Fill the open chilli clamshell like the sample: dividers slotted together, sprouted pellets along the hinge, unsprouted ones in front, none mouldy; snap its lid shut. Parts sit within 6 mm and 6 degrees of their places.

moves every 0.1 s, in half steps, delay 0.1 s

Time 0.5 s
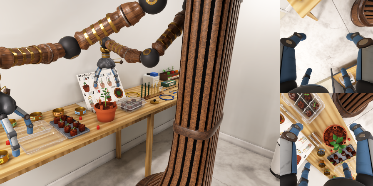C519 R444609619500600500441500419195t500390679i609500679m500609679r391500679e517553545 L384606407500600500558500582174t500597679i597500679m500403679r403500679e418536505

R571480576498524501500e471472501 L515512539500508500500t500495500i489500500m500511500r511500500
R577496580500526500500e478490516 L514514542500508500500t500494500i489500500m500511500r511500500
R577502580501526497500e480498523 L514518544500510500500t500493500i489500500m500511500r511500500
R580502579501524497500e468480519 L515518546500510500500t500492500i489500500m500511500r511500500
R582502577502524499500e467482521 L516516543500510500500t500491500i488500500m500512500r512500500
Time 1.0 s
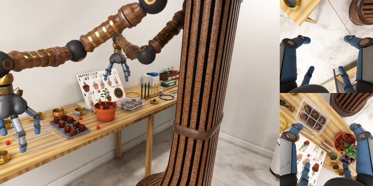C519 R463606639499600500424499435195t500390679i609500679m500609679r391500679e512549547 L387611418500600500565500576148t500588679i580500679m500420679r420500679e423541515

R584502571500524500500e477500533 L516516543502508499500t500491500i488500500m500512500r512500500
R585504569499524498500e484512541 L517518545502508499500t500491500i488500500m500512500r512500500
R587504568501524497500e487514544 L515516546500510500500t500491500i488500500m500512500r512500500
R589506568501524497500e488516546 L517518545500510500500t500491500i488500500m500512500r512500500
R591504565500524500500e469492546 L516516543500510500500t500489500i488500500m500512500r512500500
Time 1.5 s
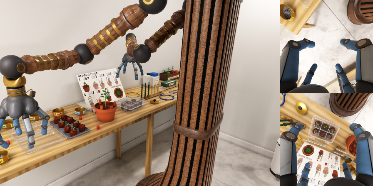C519 R486607659500600500411500454195t500390679i609500679m500609679r391500679e506549556 L390616430500600499571500570115t500573679i562500679m500438679r438500679e429547526

R590506563500524500500e459478549 L514516544502510499500t500488500i487500500m500512500r513500500
R588506564502524499500e470492558 L514516544502510499500t500488500i487500500m500513500r513500500
R590506563501522497500e484510566 L514518544500510500500t500487500i487500500m500513500r513500500
R592506565502522499500e488516573 L517516545500508500500t500487500i489500500m500511500r511500500
R591506565500524500500 L517516545500508500500t500487500i494500500m500506500r506500500
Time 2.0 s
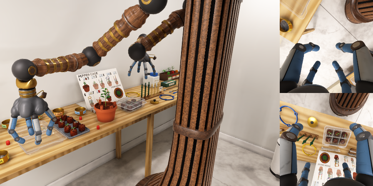C519 R510609676500600500403500474195t500390679i609500679m500609679r391500679e499548572 L394621442500600499578500563077t500554679i543500679m500457679r457500679e437551536

R590506563500524500500 L517516545500510500500t500487500i496500500m500504500r504500500
R590506563502524499500e500514584 L514516544502510499500t500495498i492500497m500508497r508500497
R591506565502524499500e501512588 L514518544502510499500t500486494i477500490m500523490r523500490
R590506563502522499500e507512592 L514518544500510500500t500497499i498500499m500503499r502500499
R590506563502522499500e513512592 L516518543500508500500t500490497i491500496m500510496r509500496
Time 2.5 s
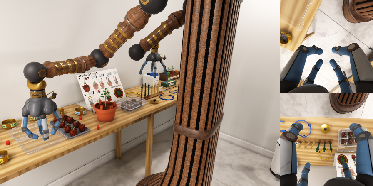C519 R535610694499600500400499497195t500390679i609500679m500609679r391500679e498553596 L397626455500600500583500556041t500535676i525500674m500474674r475500674e446555546

R590506563500524500500e516508594 L516516543500508500500t500504503i513500505m500487505r487500505
R590508563500524500500e521506596 L517516545503510501500
R590508563502522499500e525504595 L515516546503510501500
R590506563502522499500e528502594 L514516544500510500500
R590504563502524499500e532498593 L513516540500510500500
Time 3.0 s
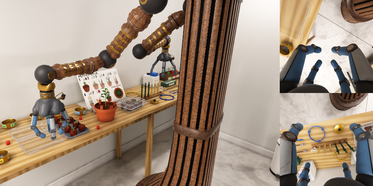C519 R559613712499600499402499519195t500390679i609500679m500609679r391500679e503555623 L401631467500600500588500548055t500538678i537500678m500463678r463500678e455558554

R590506563502524499500e536496591 L511514534500508500500
R587506562502522499500e539492588 L511512528500506500500
R574504552502520499500e534492573 L509508520502504499500
R554502537504514499500e524492549 L506506513502502499500
R530500520504508499500 L502504508
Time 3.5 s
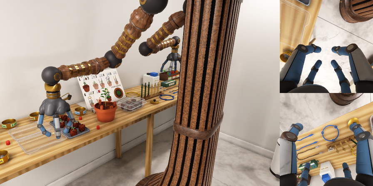C519 R582615728499600499408500539195t500390679i609500679m500609679r391500679e514554649 L404635475500600500590500543056t500538679i537500679m500463679r463500679e463559560

hold
R500496500
hold
L501500497500502500500
hold
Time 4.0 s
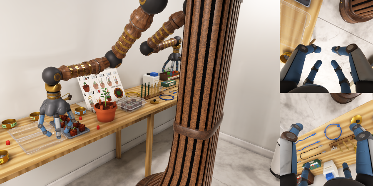C519 R584614730500600500409500541195t500390679i609500679m500609679r391500679e516553653 L404635476500600500591500542056t500538679i537500679m500463679r463500679e463559561

L501500497500500500500
R501498496 L501500497
hold
hold
hold
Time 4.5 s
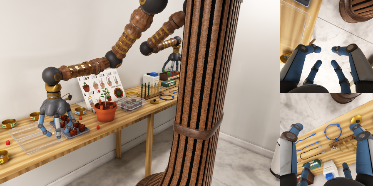C519 R584614729500600500409500541195t500390679i609500679m500609679r391500679e516553652 L404635476500600500591500542056t500538679i537500679m500463679r463500679e463559561

B501500500
B506501496
B515503490
L498500501 B525505484
B533506480
B538507477
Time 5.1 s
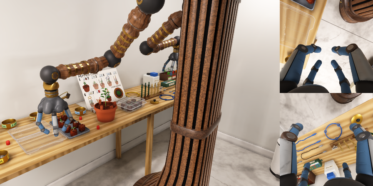C519 R585614731499600500410499543195t500390679i609500679m500609679r391500679e513553656 L397635483499600500592501539056t500538679i537500679m500463679r463500679e458559566

B541507475
B541507474
B538506476
R507498496 B533505479
R505498496500500500500 B526504483
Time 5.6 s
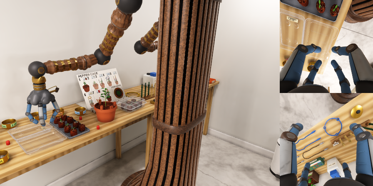C519 R581614739500600500414500551195t500390679i609500679m500609679r391500679e505553670 L372635509500600500595500531056t500538679i537500679m500463679r463500679e442559586

B517503489
B507502495
hold
R504496494
hold
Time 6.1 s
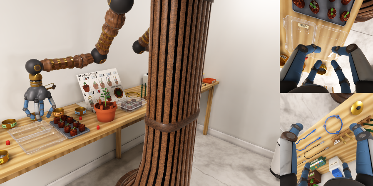C519 R581614741500600500416500555195t500390679i609500679m500609679r391500679e502553675 L364635519500600500596500527056t500538679i537500679m500463679r463500679e436559593

hold
hold
hold
hold
hold
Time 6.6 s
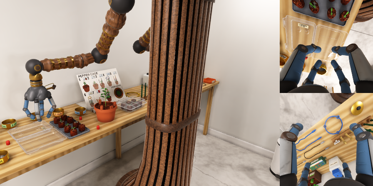C519 R581615741500600500416500555195t500390679i609500679m500609679r391500679e502553675 L364635519500600500596500527056t500538679i537500679m500463679r463500679e436559593

hold
R501498497
Le513516487
Le527536474
Le533542466
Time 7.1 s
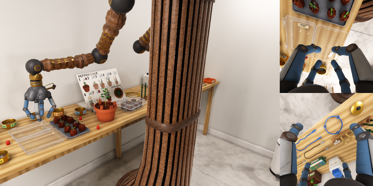C519 R582614741500600500416500555195t500390679i609500679m500609679r391500679e502553675 L364635519500600500596500527056t500538679i537500679m500463679r463500679e437560592

Le533540464
Le529540461
Le529538459
Le526536458
Le526534456
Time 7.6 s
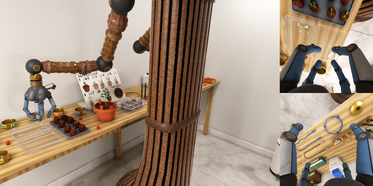C519 R582614741500600500416500555195t500390679i609500679m500609679r391500679e502553675 L364635519500600499596500527056t500538679i537500679m500463679r463500679e446572582

Le525532454
Le522530453
Le522528453
Le520526451
Le517524450
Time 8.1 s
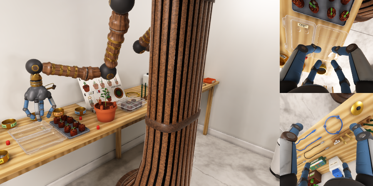C519 R582614741500600500416500555195t500390679i609500679m500609679r391500679e502553675 L364635519500600499596500527056t500538679i537500679m500463679r463500679e454581569

Le517522450
Le517520448
Le515518449
L501500497e513516450
L503500501t500498500i498500500m500502500r502500500e512514454
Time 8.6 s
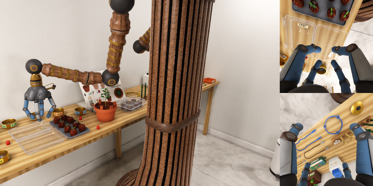C519 R582614741500600500416500555195t500390679i609500679m500609679r391500679e502553675 L364635519500600499596500527056t500538679i537500679m500463679r463500679e459587555

L511500520t500492500i492500500m500508500r508500500e520512470
L519498540t500489500i489500500m500511500r511500500e528506495
L527498556t500488500i488500500m500512500r512500500e532498527
L531498562500502500500t500494500i495500500m500505500r505500500e533492544
L534500567t500492496i487500494m500513494r513500494
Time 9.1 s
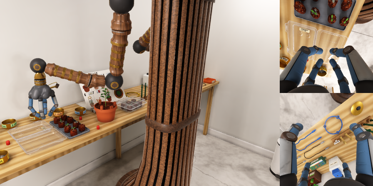C519 R581614741500600500416500555195t500390679i609500679m500609679r391500679e502553675 L367635527499600500596501527035t500527679i528500679m500472679r472500679e466589550

L539500576502502499500t500498500i498500500m500502500r502500500
L545500588t500497499i495500498m500505498r505500498
L547500594499502498500t500487493i482500489m500518489r519500489
L547500594499504498500t500501502i501500502m500499502r499500502
L547500594t500499500i498500500m500502500r502500500
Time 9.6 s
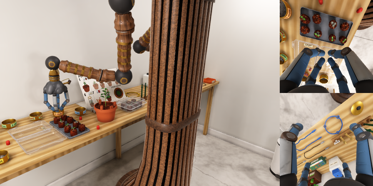C519 R582614741500600500416500555195t500390679i609500679m500609679r391500679e502553675 L378635550499600500597501525014t500518675i516500674m500484674r484500674e480585566

L549500593499502498500t500496498i494500497m500506497r506500497e553478540
L549500591t500500501i501500501m500499501r499500501e551478534
L549502591502502499500t500492496i489500494m500511494r512500494e550476532
L549502591502504499500t500506504i509500505m500492505r491500505
L551502591
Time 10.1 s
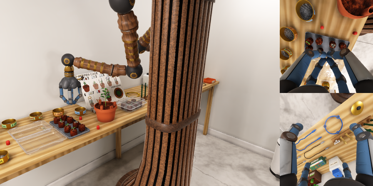C519 R582614741500600500416500555195t500390679i609500679m500609679r391500679e502553675 L392636576499600500597501523008t500515676i512500674m500487674r488500674e496578577

L551502591
L553502592500502500500
L552502590500504500500
L554504588e537480515
L554504588502502499500
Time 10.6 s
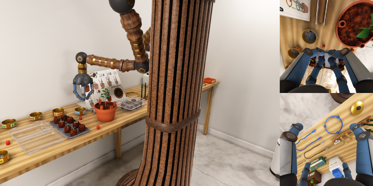C519 R582614741500600500416500555195t500390679i609500679m500609679r391500679e502553675 L406636602499600500598501521021t500521679i521501678m500480678r480501678e509571584

L556504589502502499500
L556504589
L558504586500504500500
L559506586
L559506586502502499500
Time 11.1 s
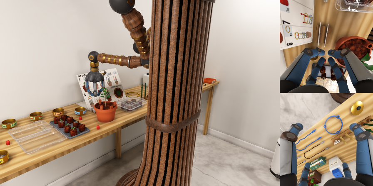C519 R582614741500600500416500555195t500390679i609500679m500609679r391500679e502553675 L421638627499600499598501518021t500521679i521501678m500480678r479501678e519564588

L559506586502502499500
L561506585502502499500
L561506583502504499500
L559508584
L558516582
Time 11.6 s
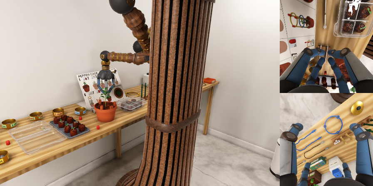C519 R582614741500600500416500555195t500390679i609500679m500609679r391500679e502553675 L438640651500600499599500516021t500521679i521501678m500480678r479501678e524558593

L561520583503502501500
L560526581
L557534578502502499500e482480529
L554540575502504499500e475480533
L549542568
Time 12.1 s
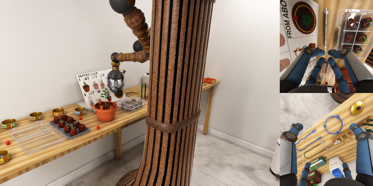C519 R582614741500600500416500555195t500390679i609500679m500609679r391500679e502553675 L455647675500600499599501514021t500521679i521501678m500480678r479501678e523553599

L533542544
L516538518
L503524501
hold
hold
